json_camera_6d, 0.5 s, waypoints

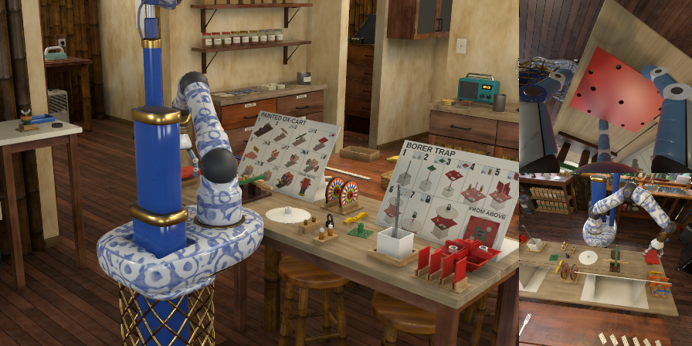R -313 -9 2444, -6 97 22, 71 -11 69, 112, tips 0 -61 148, 59 30 148, -58 29 148. Base. Camera 751, 1 -96 -28
{"arm": {"position": [-0.313, -0.009, 2.444], "rotation": [-0.698, -0.201, 0.687, 0.713, -0.109, 0.693], "gripper": 0.112, "thumb": [0.000, -0.061, 0.148], "index": [0.059, 0.030, 0.148], "middle": [-0.058, 0.029, 0.148]}, "base": [0.000, 0.000, 0.000]}

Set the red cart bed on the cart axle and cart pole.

{"arm": {"position": [-0.149, -0.032, 2.352], "rotation": [-0.698, -0.201, 0.688, 0.714, -0.122, 0.689], "gripper": 0.098, "thumb": [0.000, -0.061, 0.148], "index": [0.049, 0.028, 0.149], "middle": [-0.048, 0.028, 0.148]}, "base": [0.000, 0.000, 0.000]}
